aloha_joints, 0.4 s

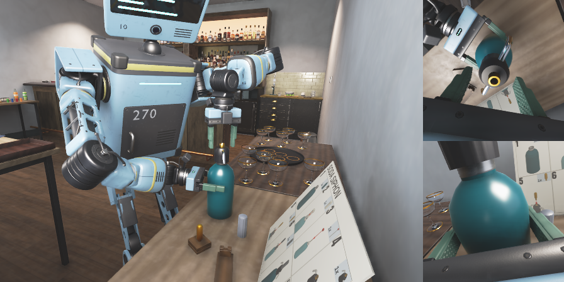R joints 79 13 -122 110 -47 -73 111, 383 98 125, 75 66 -7, 66 -75 -1, 94. L joints 132 29 -108 121 -78 74 -117, 378 93 267, 0 0 -100, 41 91 0, 67. Torso joints 455. Base. Camera 917 -438 480, -72 64 -26, 66 75 2
[2.299, 0.504, -1.893, 2.109, -1.355, 1.297, -2.039, 0.61, 1.384, 0.230, -2.126, 1.912, -0.823, -1.267, 1.930, 0.85, 0.455, 0.000, 0.000, 0.000]

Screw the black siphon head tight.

[2.348, 0.488, -1.954, 2.109, -1.327, 1.240, -1.182, 0.61, 1.382, 0.229, -2.128, 1.908, -0.823, -1.267, 1.931, 0.76, 0.456, 0.000, 0.000, 0.000]
